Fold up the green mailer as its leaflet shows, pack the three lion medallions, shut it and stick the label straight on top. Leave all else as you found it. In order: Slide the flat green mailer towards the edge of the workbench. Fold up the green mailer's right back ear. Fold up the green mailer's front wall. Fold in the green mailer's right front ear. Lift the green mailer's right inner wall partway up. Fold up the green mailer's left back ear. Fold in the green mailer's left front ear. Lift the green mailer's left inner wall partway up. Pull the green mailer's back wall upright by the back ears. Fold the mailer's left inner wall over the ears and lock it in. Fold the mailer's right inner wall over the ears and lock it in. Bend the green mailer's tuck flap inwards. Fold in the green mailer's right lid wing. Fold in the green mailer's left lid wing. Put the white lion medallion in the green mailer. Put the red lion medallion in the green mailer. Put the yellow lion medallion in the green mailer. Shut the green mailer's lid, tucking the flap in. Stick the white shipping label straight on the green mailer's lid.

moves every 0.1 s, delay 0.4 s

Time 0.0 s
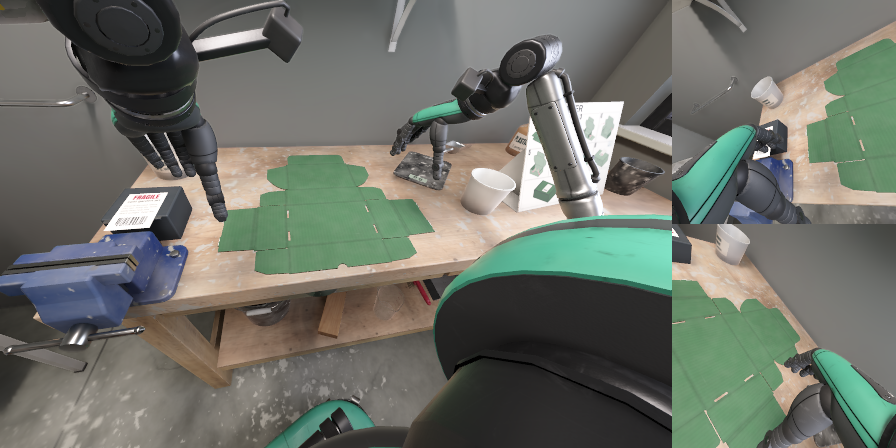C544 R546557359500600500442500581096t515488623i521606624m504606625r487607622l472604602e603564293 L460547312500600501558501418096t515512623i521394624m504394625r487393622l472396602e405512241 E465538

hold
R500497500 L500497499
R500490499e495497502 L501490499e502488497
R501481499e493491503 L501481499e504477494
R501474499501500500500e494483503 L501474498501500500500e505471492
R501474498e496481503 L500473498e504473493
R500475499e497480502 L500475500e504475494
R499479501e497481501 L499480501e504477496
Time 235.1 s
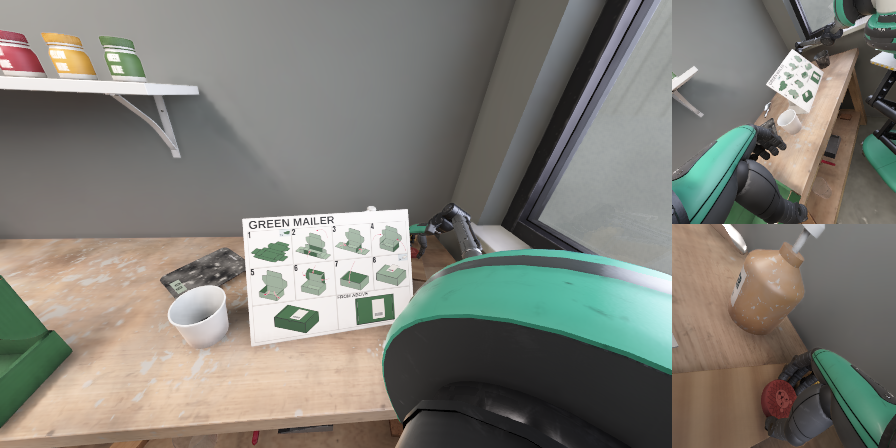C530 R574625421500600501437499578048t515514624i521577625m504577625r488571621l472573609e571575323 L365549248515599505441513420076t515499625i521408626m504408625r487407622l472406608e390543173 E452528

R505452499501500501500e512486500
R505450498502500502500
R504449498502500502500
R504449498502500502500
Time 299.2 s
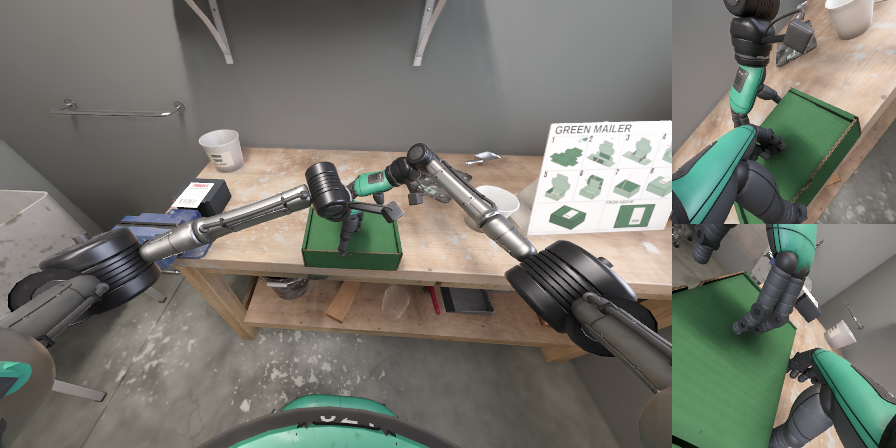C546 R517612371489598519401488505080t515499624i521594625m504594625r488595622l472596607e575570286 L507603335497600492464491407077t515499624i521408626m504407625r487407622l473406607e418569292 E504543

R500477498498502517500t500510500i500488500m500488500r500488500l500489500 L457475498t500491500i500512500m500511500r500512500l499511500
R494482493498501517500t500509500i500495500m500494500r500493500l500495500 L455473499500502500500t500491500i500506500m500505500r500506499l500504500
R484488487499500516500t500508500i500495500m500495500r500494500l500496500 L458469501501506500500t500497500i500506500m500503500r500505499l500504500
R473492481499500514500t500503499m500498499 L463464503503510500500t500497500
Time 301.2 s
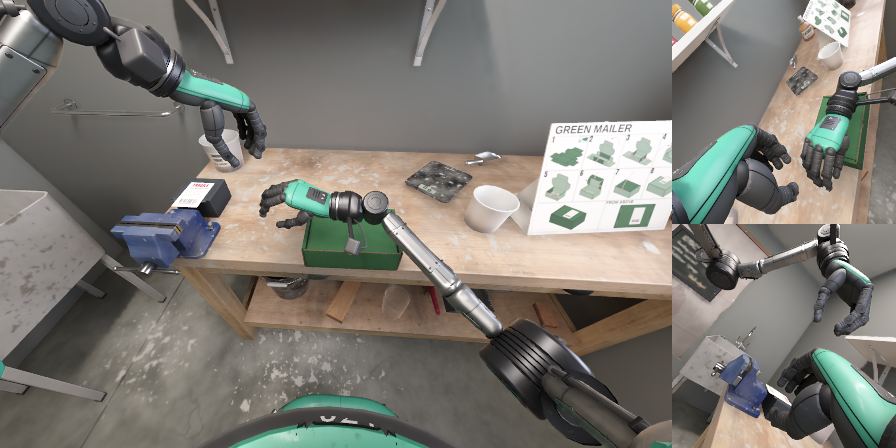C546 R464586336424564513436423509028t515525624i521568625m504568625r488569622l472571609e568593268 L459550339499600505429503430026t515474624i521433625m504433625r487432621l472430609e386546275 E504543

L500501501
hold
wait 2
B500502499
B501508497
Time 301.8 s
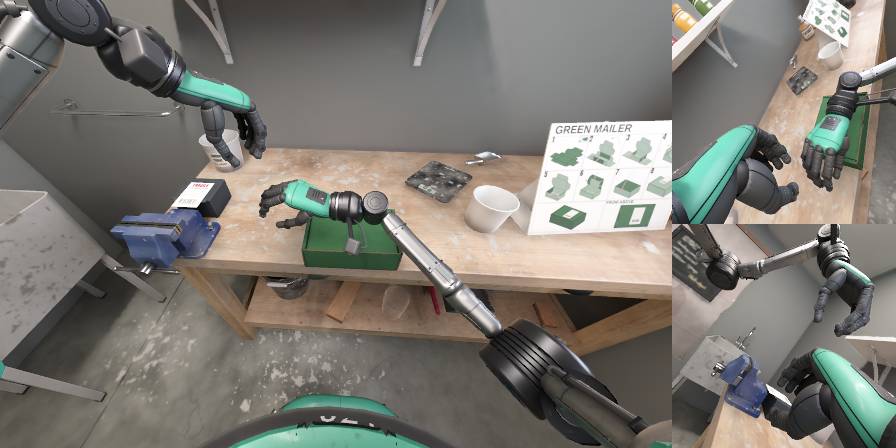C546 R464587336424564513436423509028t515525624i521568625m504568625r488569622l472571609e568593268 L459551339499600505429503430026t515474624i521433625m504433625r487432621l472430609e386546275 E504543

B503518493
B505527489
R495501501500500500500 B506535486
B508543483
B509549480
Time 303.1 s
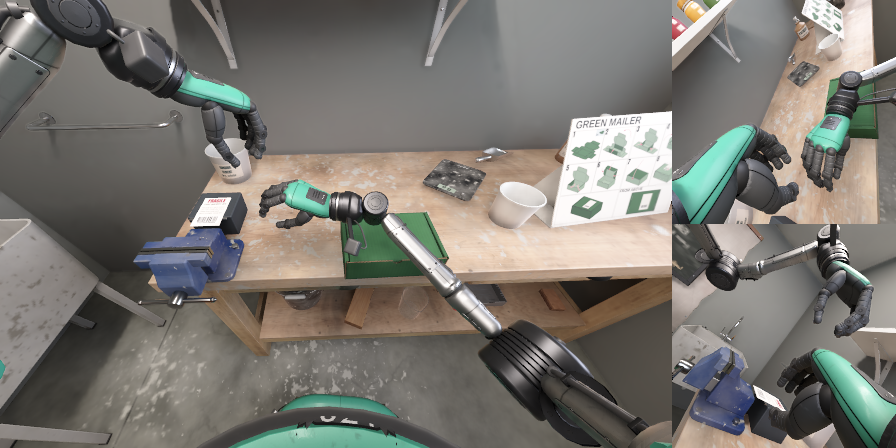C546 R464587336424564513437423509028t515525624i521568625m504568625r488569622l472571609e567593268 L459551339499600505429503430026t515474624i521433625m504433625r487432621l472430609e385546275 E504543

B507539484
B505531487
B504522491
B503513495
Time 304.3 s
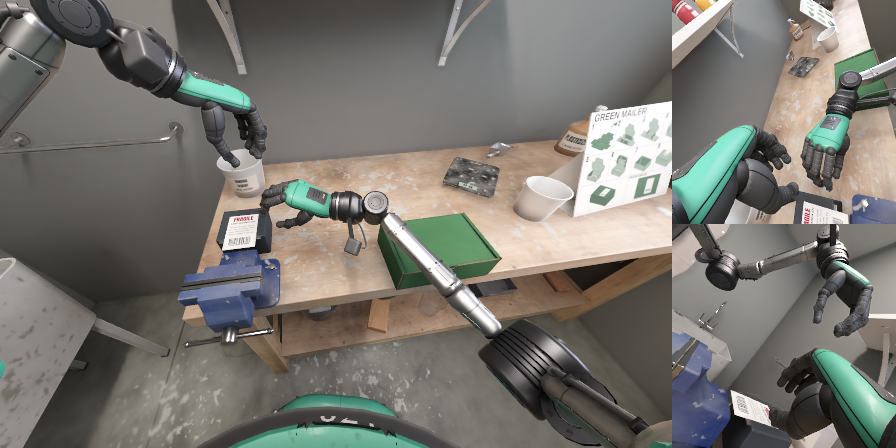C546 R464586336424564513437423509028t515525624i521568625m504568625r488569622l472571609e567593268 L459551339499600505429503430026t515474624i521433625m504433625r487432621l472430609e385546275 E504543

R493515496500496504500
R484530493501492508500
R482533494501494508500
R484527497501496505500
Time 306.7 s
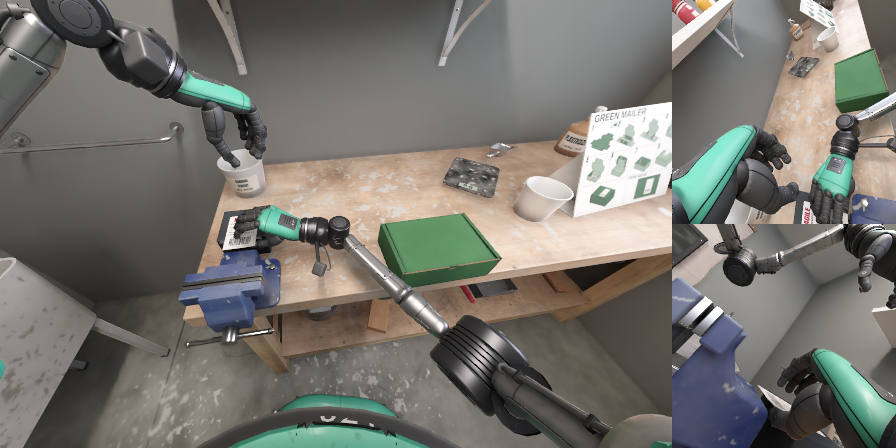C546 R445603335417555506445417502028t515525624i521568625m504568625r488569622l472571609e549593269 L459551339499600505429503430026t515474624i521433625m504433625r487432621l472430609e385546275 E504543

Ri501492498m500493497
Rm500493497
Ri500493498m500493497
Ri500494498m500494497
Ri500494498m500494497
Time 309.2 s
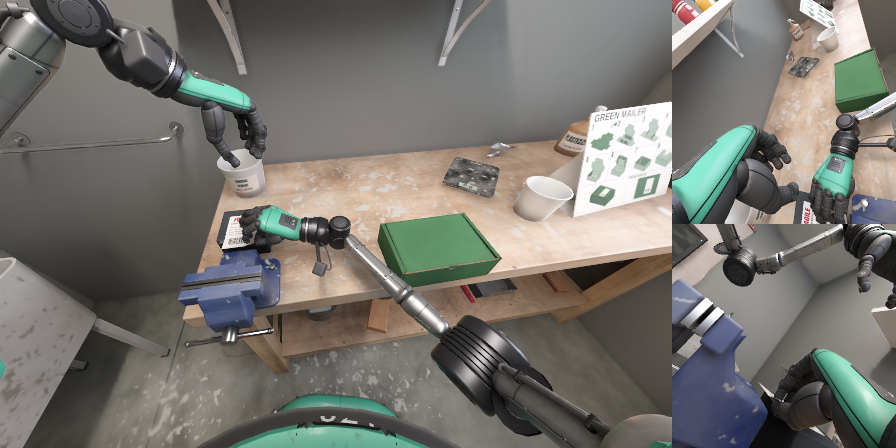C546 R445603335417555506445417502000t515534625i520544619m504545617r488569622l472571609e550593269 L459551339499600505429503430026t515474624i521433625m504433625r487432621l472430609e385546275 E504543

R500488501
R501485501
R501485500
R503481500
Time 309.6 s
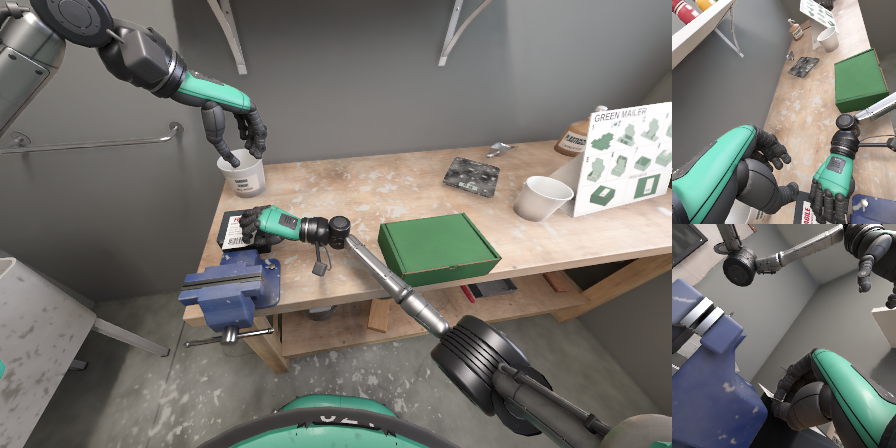C546 R445603335417555506445417502000t515534625i521544619m505544617r488569622l472571609e550593269 L459551339499600505429503430026t515474624i521433625m504433625r487432621l472430609e385546275 E504543

R506478500
R507474500
R507474500
R505483500
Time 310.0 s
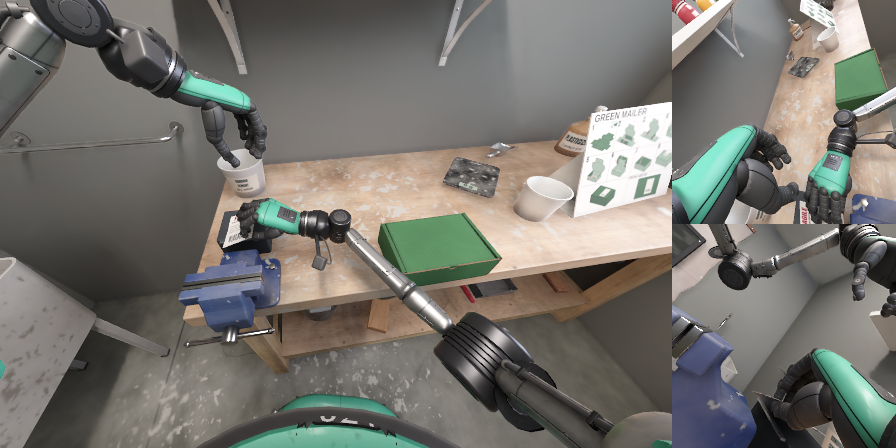C546 R445597335417555506445417502000t515534625i521544619m505544616r488569622l472571609e551593270 L459551339499600505429503430026t515474624i521433625m504433625r487432621l472430609e386546275 E504543

hold
hold
hold
R522493504e518498501
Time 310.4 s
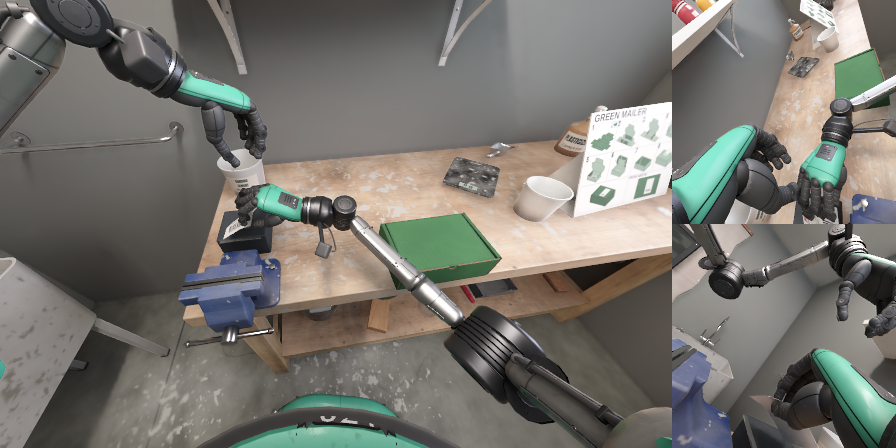C546 R448586335417556506444417502000t515534625i521544619m505544616r488569622l472571609e555591272 L459551339499600505429503430026t515474624i521433625m504433625r487432621l472430609e385546275 E504543

R545487507e533497499
R556487506500500501500e536500493
R556491501499500503500e533503487
R556496497499500504500e532505482
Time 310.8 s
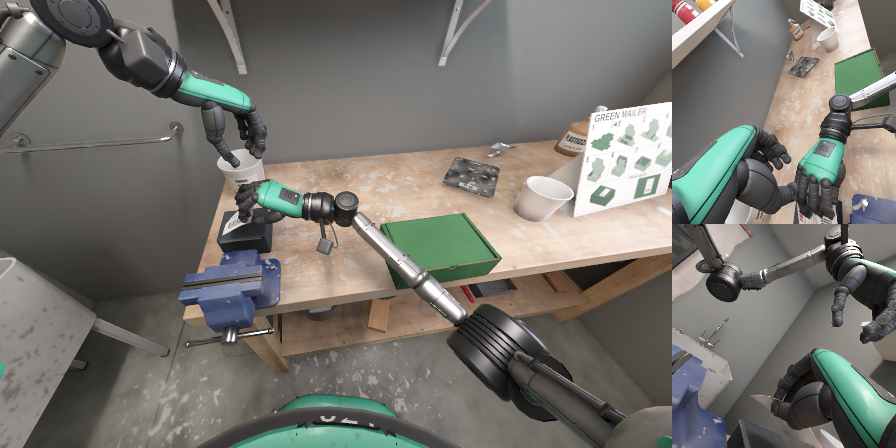C546 R448585335417556506444417502000t515534625i521544619m505544616r488569622l472571609e556591273 L459551339499600505429503430026t515474624i521433625m504433625r487432621l472430609e386546275 E504543

R556499494499500504500e530505478 L503501500
R556501492498500505500e528505476 L520508502500504500500
R556501492498500505500e526503476 L538515505500507501500
R557501492499500505500e525502477 L548518507500509501500
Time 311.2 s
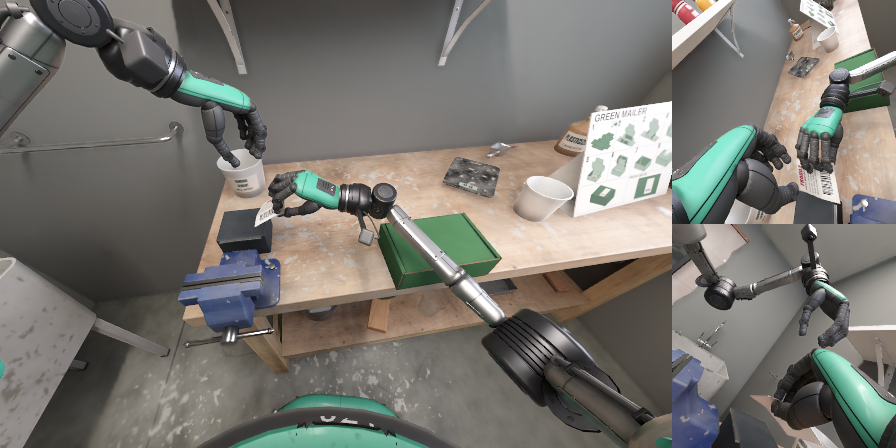C546 R470580337416554506446416502000t515534625i521544619m505544616r488569622l472571609e570591270 L459551339499600505429503430026t515474624i521433625m504433625r487432621l472430609e385546275 E504543

R557501492499500505500e523500478 L549518508500509500500
R557501492498500505500e521498480 L548519507500509500500
R556500492499499505500e519496481 L547518506501509500500
R556501491499499505500e518496483 L547519506501508500500
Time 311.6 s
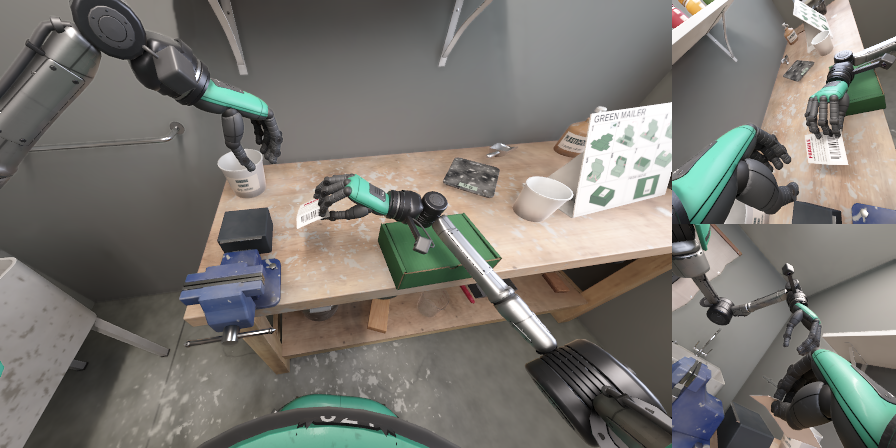C546 R491580335413549506451413504000t515534625i521544619m505544616r488569622l472571609e584593260 L465553340500600505426503433026t515474624i521433625m504433625r487432621l472430609e390549280 E504543

R556501492498500505500e516495484 L547519506500508500500
R556503494498500505500e514494487 L547519506500509501500
R556505496499500505500e507498492 L548518507501509500500
R556509498498500506500e500502497 L548519507501509500500
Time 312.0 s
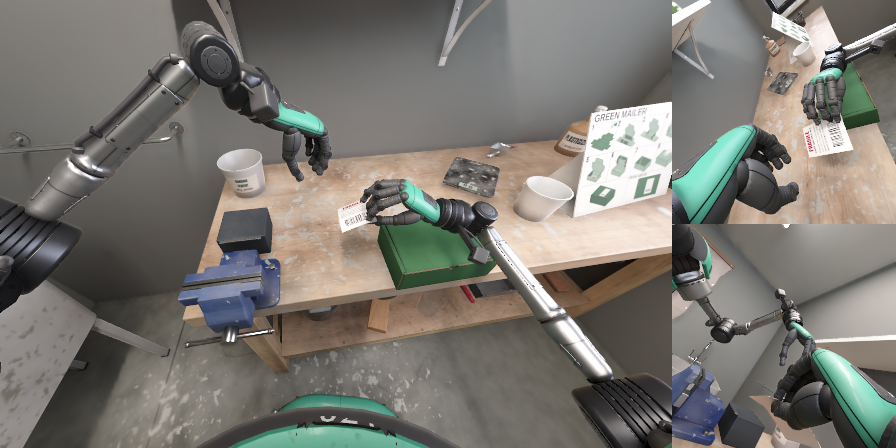C546 R518580331410542505458410506000t515534625i521544619m505544616r488569622l472571609e593592250 L489563343499600505416502445026t515474624i521433625m504433625r487432621l472430609e404553291 E504543

R556511500498501506500e496502503 L547518507500509500500
R555512501498501506500e495499509 L547518507500508500500
R550513501498500505500 L544518506501508500500
R531508500499500503500 L527511504
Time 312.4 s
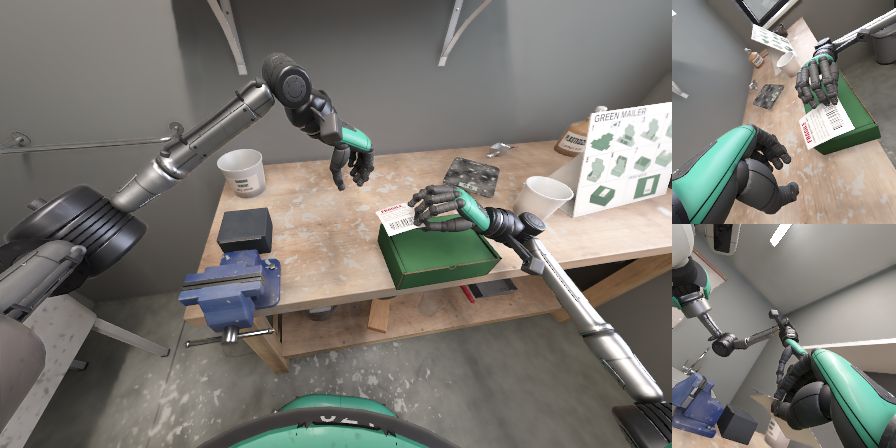C546 R542581328407536505465407508000t515534625i521544619m505544616r488569622l472571609e598590245 L510571346498600505410501456026t515474624i521433625m504433625r487432621l472430609e419556298 E504543

R511502500
L498499500500500499500
hold
hold
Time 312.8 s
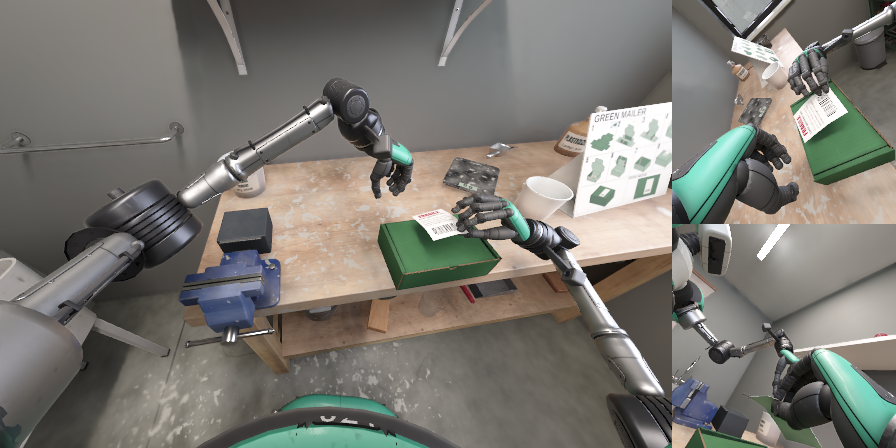C546 R566586329404528505473404511000t515534625i521544619m505544616r488569622l472571609e597590248 L530579349498600505405499469026t515474624i521433625m504433625r487432621l472430609e437556302 E504543

R501508499 L511508499
R501514499 L522516498
R500516499 L526520498
R500515498 L525519498
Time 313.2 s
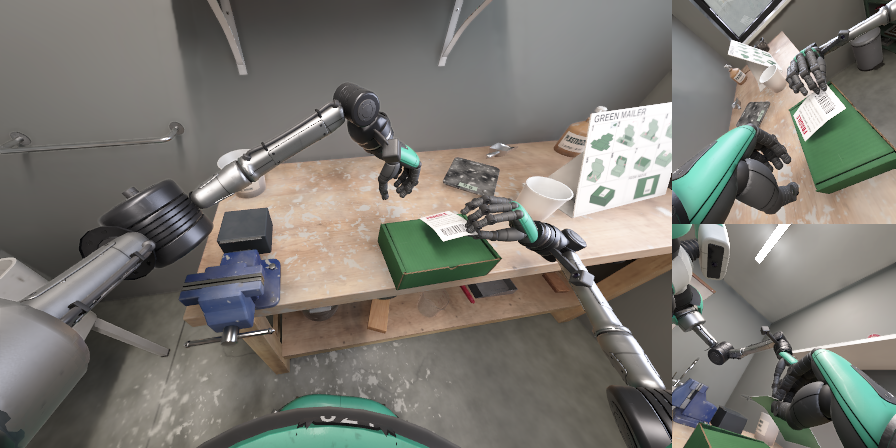C546 R568586329404527505473404511000t515534625i521544619m505544616r488569622l472571609e598589249 L532580349498600505405500470026t515474624i521433625m504433625r487432621l472430609e439556303 E504543

R500515498501500499500 L525518498
R500514498 L523516498
R500509499 L514510498
L505504499
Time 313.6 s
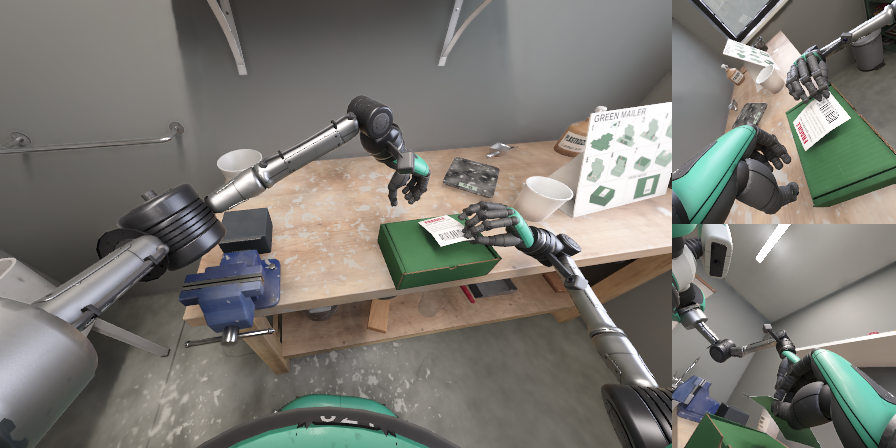C546 R568591329404527505474404511000t515534625i521544619m505544616r488569622l472571609e596590249 L539586349498600505405500470026t515474624i521433625m504433625r487432621l472430609e445558302 E504543

hold
hold
hold
hold
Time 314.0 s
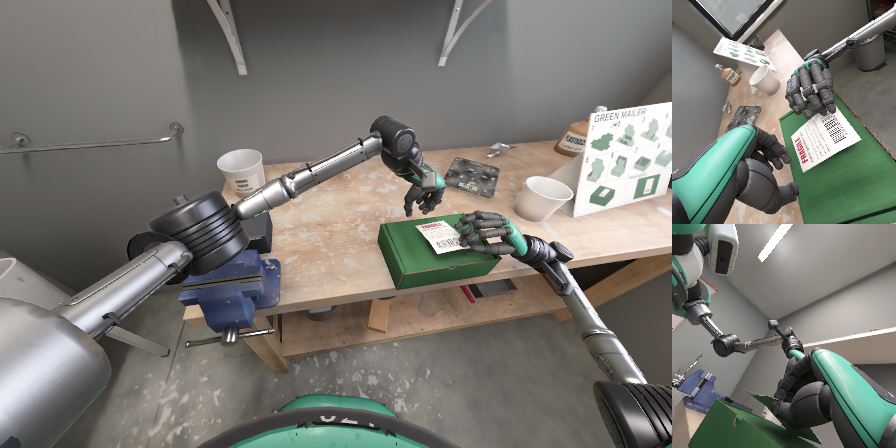C546 R569597328404528506473404510000t515534625i521544619m505544616r488569622l472571609e595590250 L549592348498600505405500470026t515474624i521433625m504433625r487432621l472430609e453559301 E504543

L517509498e514498499
L533519495e527491499
R500500500 L531524495e524489499
L519523497e514491499
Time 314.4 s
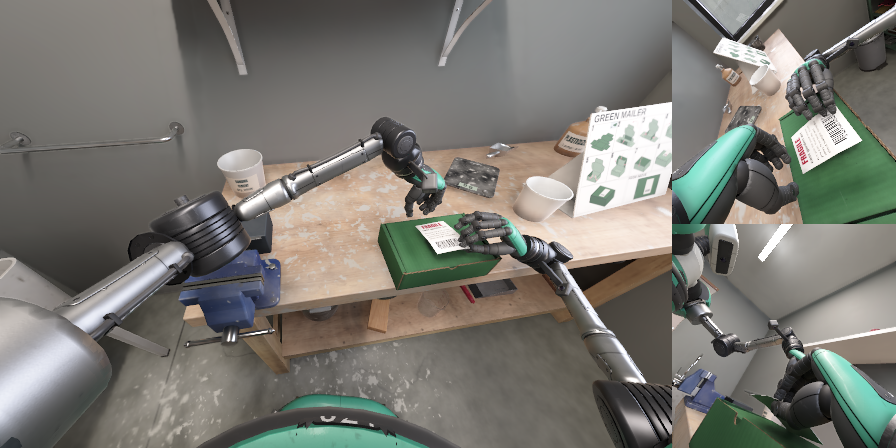C546 R569597328404528506473404510000t515534625i521544619m505544616r488569622l472571609e595590250 L549593348498600505405500470026t515474624i521433625m504433625r487432621l472430609e453560301 E504543

R499500501 L508517499e506495500
L501510500e501497501
L499509500e499498501
L499511500e499500500
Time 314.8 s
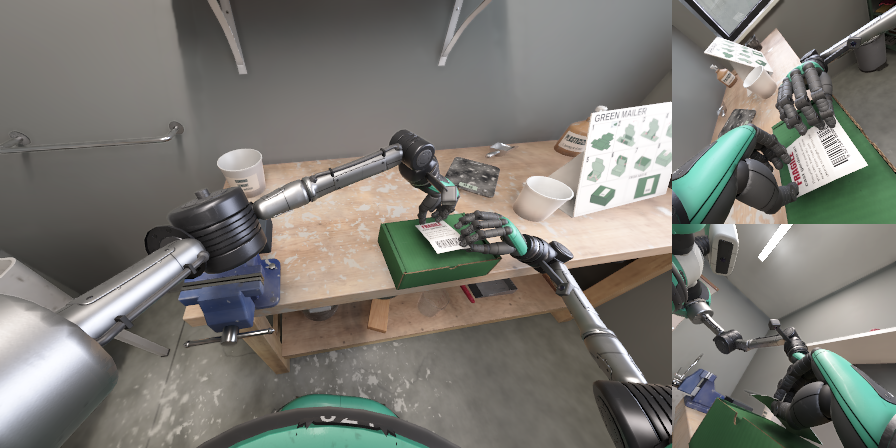C546 R568597328404528506473404510000t515534625i521544619m505544616r488569622l472571609e595590250 L559599346498600505405499470026t515474624i521433625m504433625r487432621l472430609e461557301 E504543

Li501499500e499502500
Ri500499499m500501500
Rm500502500 Li501499501
Rm500503500
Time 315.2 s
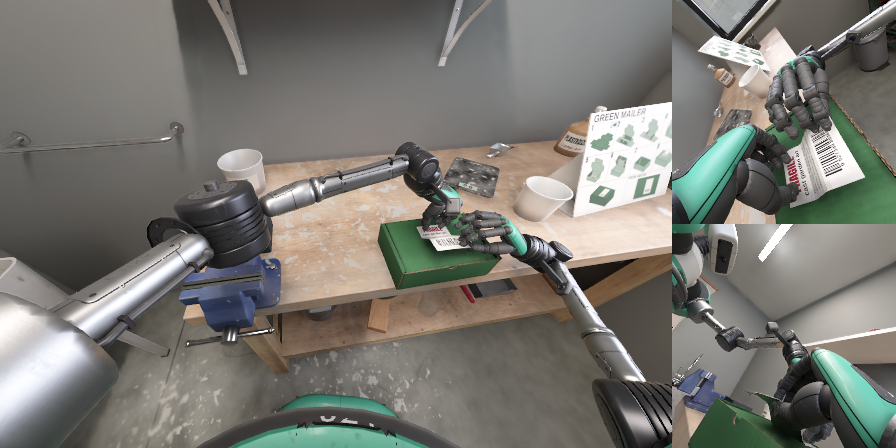C546 R569597328404528506473404510000t515534625i521544619m505544616r488569622l472571609e595590251 L561603346499600505405500470026t515474624i521433625m504433625r487432621l472430609e463554301 E504543

Rt500499500i500507503m499506504
Rm500506504 Li500498501
Rt500499500i500507503m500506504
Ri500507502m500507503 Lt501499500
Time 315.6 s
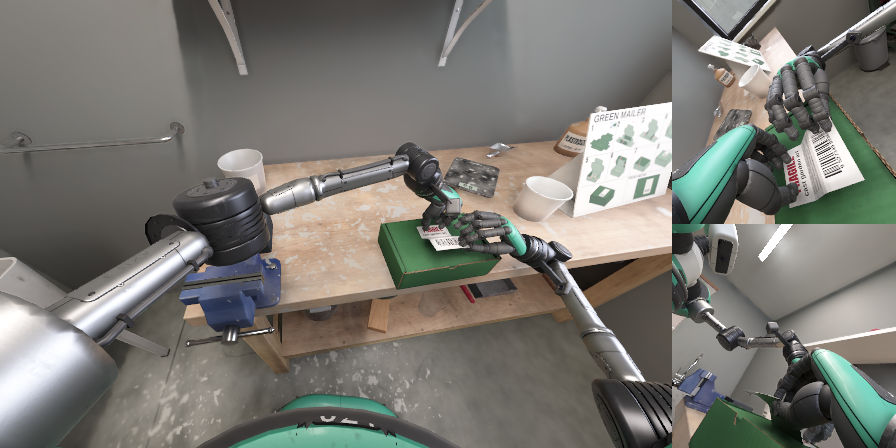C546 R569597328404528506473404510000t515535625i521545619m505545616r488569622l472571609e595590251 L561603346499600505405500470026t515474624i521433625m504433625r487432621l472430609e463553302 E504543

Ri501506502m500507503
Ri501506501m500507503 Li500497500
Ri501506501m500507503
Ri501506501m500506502
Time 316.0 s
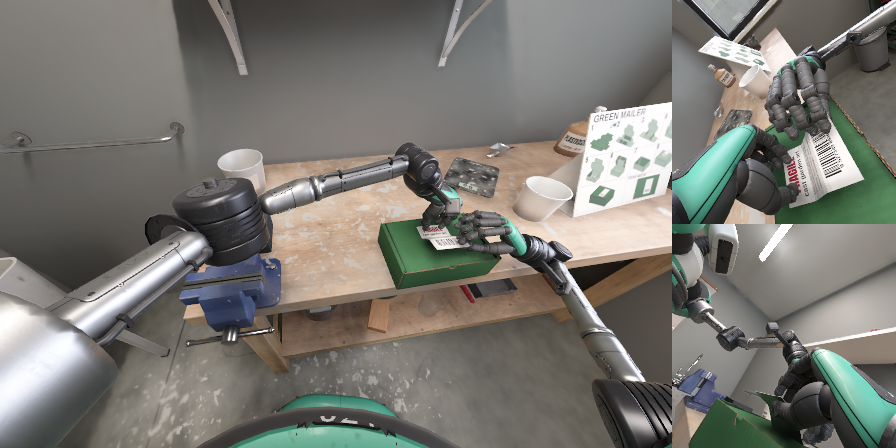C546 R569597328404528506473404510002t515534625i521552622m505551620r488569622l472571609e595590251 L561603347499600505405501470026t514474624i521434626m504433625r487432621l472430609e463553302 E504543

Rm500504501
Lt502499501
hold
Lt502500501
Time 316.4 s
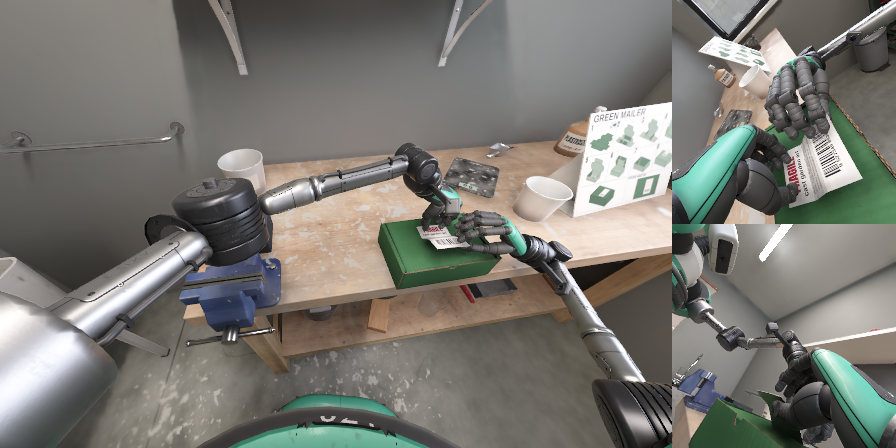C546 R569597328404528506473404510011t515534625i522560624m505560624r488569622l472571609e595590251 L561603346499600505405501470026t514474624i521433625m504433625r487432621l472430609e463553302 E504543

hold
hold
Lt503501500
R501501502
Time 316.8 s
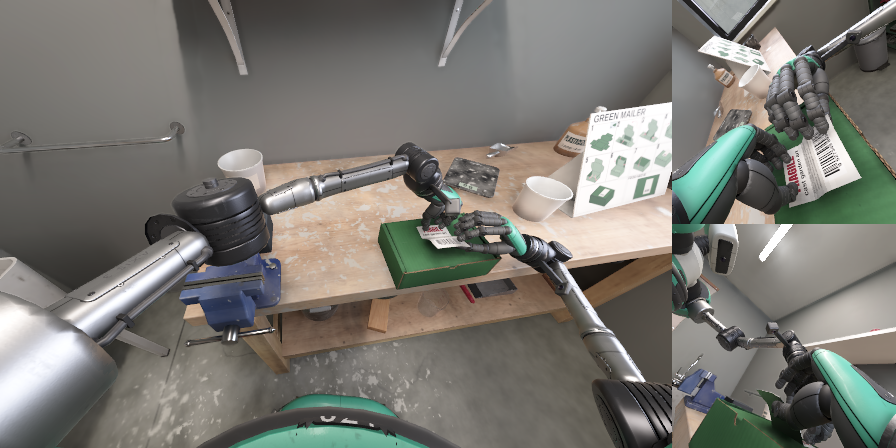C546 R569596328404528506473404510015t515534625i523564625m505564625r488569622l472571609e595590251 L561603346499600505405500470025t514473624i521433625m504433625r487432621l472430609e463553302 E504543

Li500498501
R501501502
hold
hold
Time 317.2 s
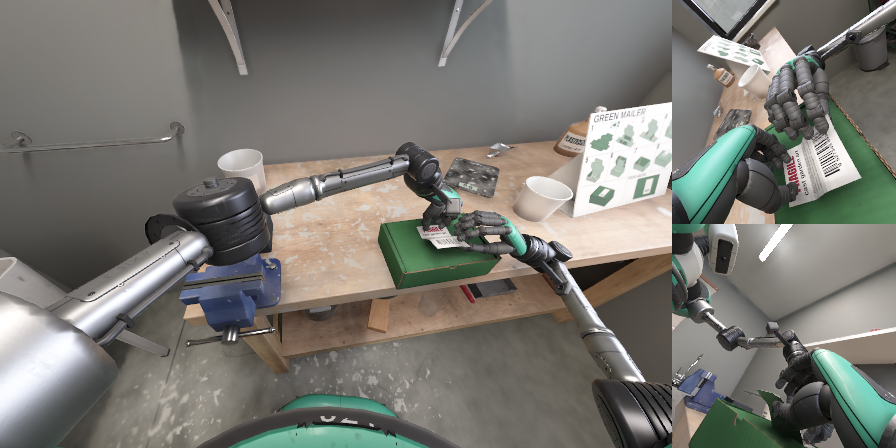C546 R569596328404528506473404510015t515534625i523564625m505564625r488569622l472571609e595590251 L561603346498600505405500470025t514473624i521432625m504433625r487432621l472430609e463553302 E504543

hold
R501500500
R502500499
R502501499 Lt503500501
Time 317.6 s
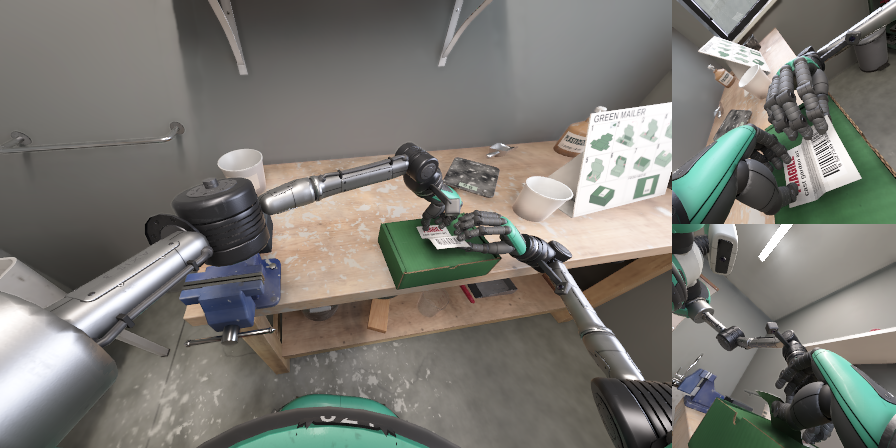C546 R569597329404528506473404510015t515534625i523564625m505564625r488569622l472571609e595590252 L561603346499600505405501470026t515474624i521433625m504433625r487432621l472430609e463553302 E504543

hold
R501501500
hold
R501500500
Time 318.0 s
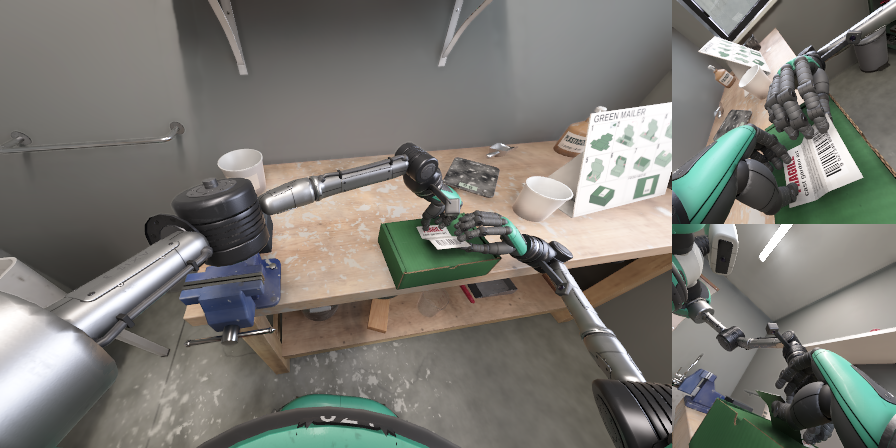C546 R569597328404528506473404510015t515534625i523564625m505564625r488569622l472571609e596590251 L561603346499600505405501470026t515474624i521433625m504433625r487432621l472430609e463553302 E504543

Lt504501500
R501501500t501501500
hold
Li500497501
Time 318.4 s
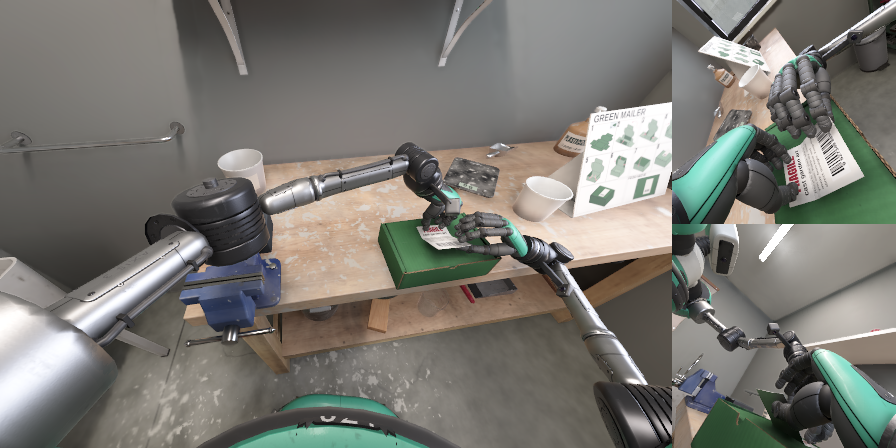C546 R569597328404528506473404510015t514534625i523564625m505564625r488569622l472571609e596591250 L561603346499600505405500470025t515473625i521433626m504433625r487432621l472430609e463553302 E504543

R501500501
hold
Li500496501
R501500500
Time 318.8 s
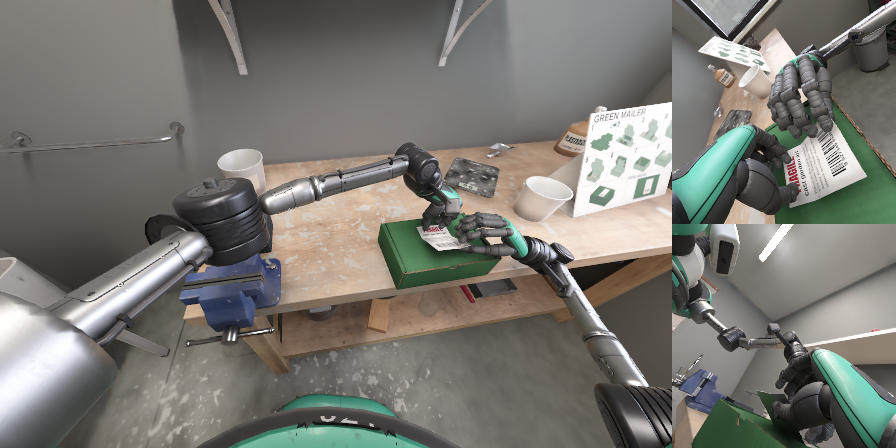C546 R569597327404528506473404510016t514533625i523564625m505564625r488569622l472571609e596591250 L561603346499600505405501470026t515474624i521433625m504433625r487432621l472430609e463553302 E504543

R502500499 Lt504500501
hold
hold
R501501500 Li500496500
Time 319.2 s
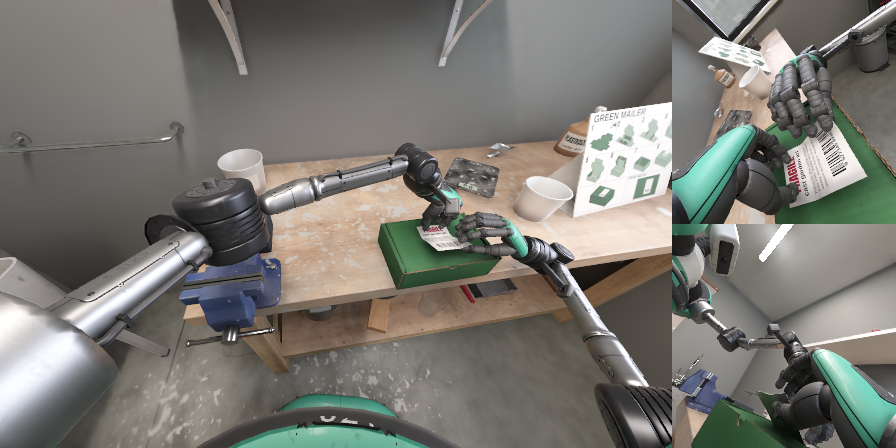C546 R569597327404528506473404510015t514534625i523564625m505564625r488569622l472571609e596591250 L561603346499600505405501470026t515474624i521433626m504433625r487432621l472430609e463553302 E504543

R501501499
hold
R502500500 Lt503501500
L500511501500500500500
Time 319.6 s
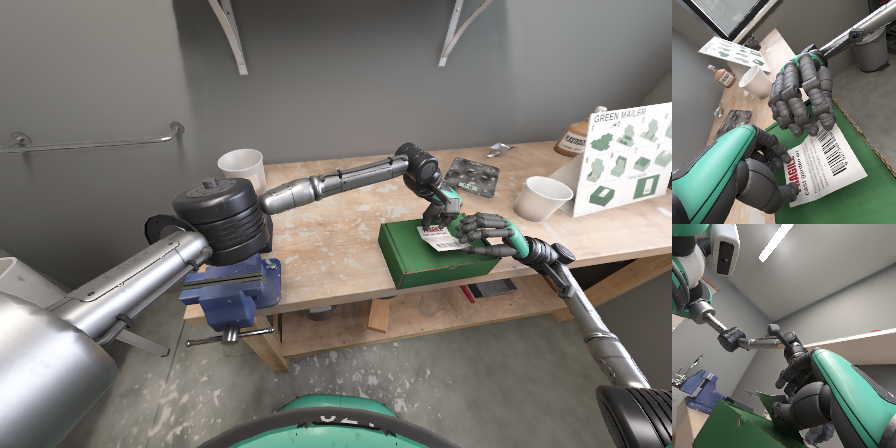C546 R569597327404528506473404510016t513533625i523564625m505564625r488569622l472571609e596591249 L561603346499600505405501470025t515473625i521433626m504433625r487432621l472430609e463553302 E504543

Ri499500500 Lt503502500
Ri499501501 Li500499501
L499510500
Lt501497500i500499500
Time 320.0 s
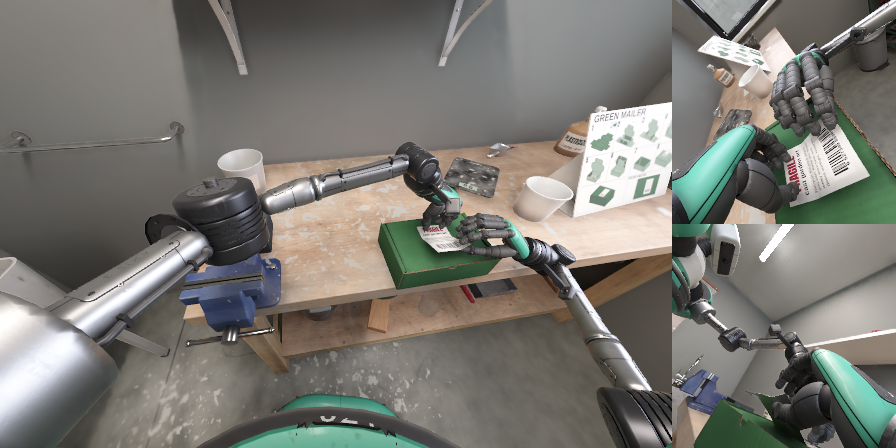C546 R569597326404528506473404510015t514534625i523564625m505564625r488569622l472571609e596591249 L561603346498600505405500470026t515473625i521431625m504433625r487432621l472430609e463553301 E504543

Rm499500500 Lt501492498i500502499m500502499
R501500500t500495499i499499500r500496500l500495500 Lt501490498i500504499
R507500494t500490499i499505500m500505500r500501500l500501500 Lt501490498m500502499
R514499488t500485500i500510500m500511501r500508500l500508500 Lt500492498i500505499
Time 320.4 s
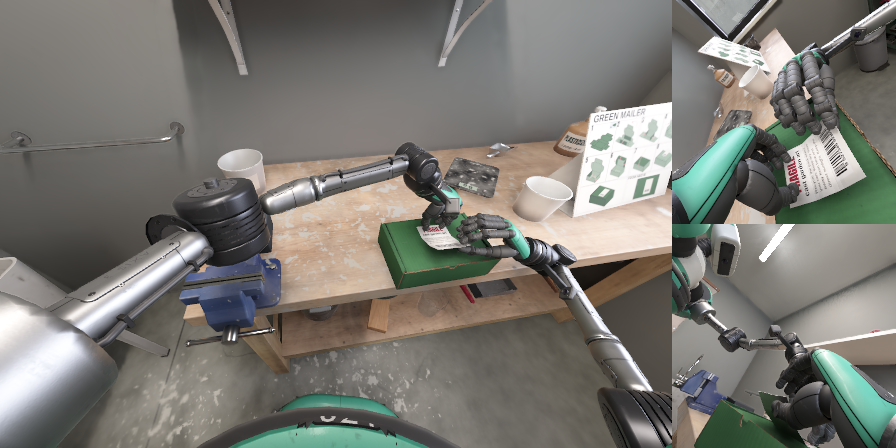C546 R569597326404528506473404510015t515534625i522565625m505564625r488569622l472571609e596591249 L561603347499600505404501470027t515474624i521432625m504433625r487432621l472430609e463553302 E504543

R523496483t500483500i500515500m500515500r500514500l500514500e513495486 Lt500497499
R529493482500501499500t500484500i500515500m500515500r500514500l501514500 L497508500t500501500i500502500
R529490485500504495500 L497501499t499510503i500498502m500497501e499495502
R525488490499506492500 L497494497t499510503e497488504
